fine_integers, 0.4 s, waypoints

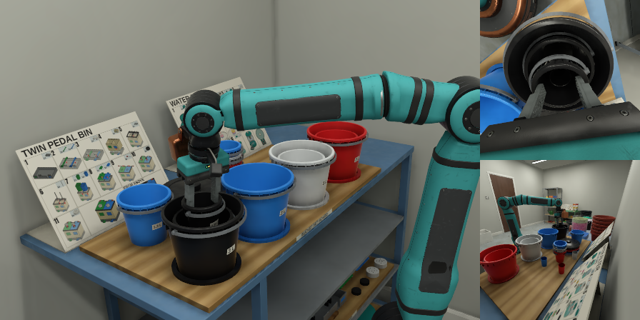R 479 243 193, 16 -6 -99, 33 94 0, 55. Camera -248 1043 722, 56 -74 -37, -80 -59 -4
47863,24251,19288,4963,29290,-451,5488

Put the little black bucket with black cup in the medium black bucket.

47841,24207,15234,4953,29278,-438,5874
